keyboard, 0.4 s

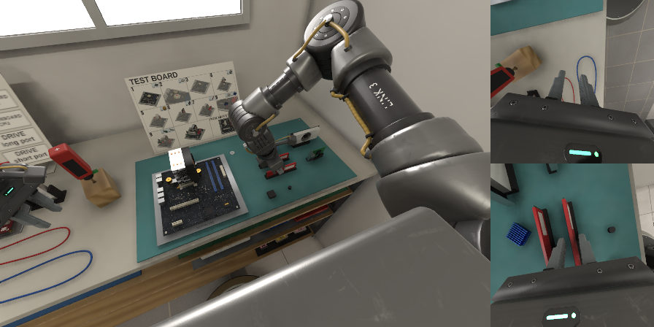R 124 530 414, 42 89 17, 37 0 -93, 26. L -443 382 163, 1 100 0, -2 0 -100, 27. Base. Head -20 51. Camera 570, 0 77 63, 100 0 0

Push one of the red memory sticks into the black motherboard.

R> s1 x26
